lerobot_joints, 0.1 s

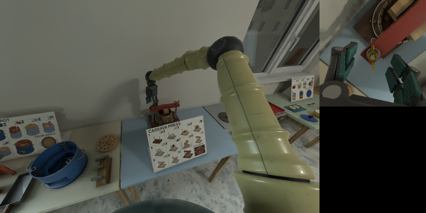R joints 120 12 39 77 135 60 91, 886 -55 257, 1 1 -100, -79 -61 -2, 68. Torso joints 655. Base. Camera 137 -13 778, 79 -11 -60, -14 -99 0
{"j1.pos": 120.3, "j2.pos": 12.1, "j3.pos": 38.8, "j4.pos": 76.9, "j5.pos": 134.9, "j6.pos": 60.3, "j7.pos": 90.9, "grip.pos": 61, "t1.pos": 654.7, "forward.pos": 0.0, "left.pos": 0.0, "turn_left.pos": 0.0}

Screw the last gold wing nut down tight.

{"j1.pos": 122.2, "j2.pos": 12.4, "j3.pos": 39.8, "j4.pos": 76.1, "j5.pos": 135.8, "j6.pos": 63.1, "j7.pos": 90.3, "grip.pos": 61, "t1.pos": 654.7, "forward.pos": 0.0, "left.pos": 0.0, "turn_left.pos": 0.0}
